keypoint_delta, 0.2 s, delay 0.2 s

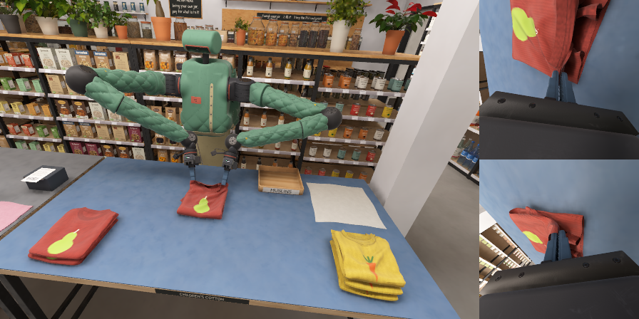R -200 651 936, 17 81 -56, 8 56 83, 2. L -46 652 921, -18 82 -54, 8 56 83, 4. Base. Camera 711, 2 49 87, 100 -5 0

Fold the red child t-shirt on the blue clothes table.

R500520505500499499499495491 L500521505499493490500497499 B500500500
